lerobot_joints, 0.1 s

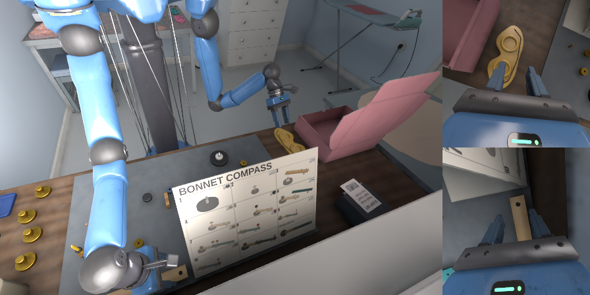R joints 11 50 53 22 -102 96, 706 -253 55, 8 36 -93, 98 -21 0, 54. L joints 40 4 135 25 -107 154, 444 408 106, 61 0 -79, 0 -100 0, 45. Torso joints 512. Base. Camera 855 -206 689, -54 38 -75, 53 85 4
{"right_j1.pos": 10.9, "right_j2.pos": 50.3, "right_j3.pos": 53.3, "right_j4.pos": 22.2, "right_j5.pos": -102.3, "right_j6.pos": 96.2, "right_grip.pos": 57, "left_j1.pos": 40.2, "left_j2.pos": 3.9, "left_j3.pos": 135.2, "left_j4.pos": 24.5, "left_j5.pos": -106.8, "left_j6.pos": 153.8, "left_grip.pos": 47, "t1.pos": 512.3, "forward.pos": 0.0, "left.pos": 0.0, "turn_left.pos": 0.0}

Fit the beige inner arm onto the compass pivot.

{"right_j1.pos": 10.8, "right_j2.pos": 51.6, "right_j3.pos": 49.3, "right_j4.pos": 22.0, "right_j5.pos": -100.1, "right_j6.pos": 94.3, "right_grip.pos": 57, "left_j1.pos": 40.2, "left_j2.pos": 3.9, "left_j3.pos": 135.1, "left_j4.pos": 24.5, "left_j5.pos": -106.8, "left_j6.pos": 153.8, "left_grip.pos": 47, "t1.pos": 512.3, "forward.pos": 0.0, "left.pos": 0.0, "turn_left.pos": 0.0}
